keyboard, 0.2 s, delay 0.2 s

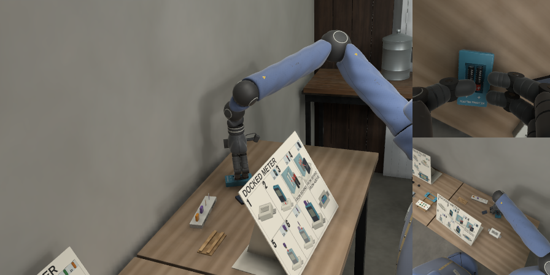R 47 853 1556, 1 100 1, 8 0 -100, 15, tips 0 -19 158, 15 18 159, -15 18 159. Base. Camera 894, -4 40 91, 100 10 0

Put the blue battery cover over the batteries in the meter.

> a1 r5 s16 q15 z23
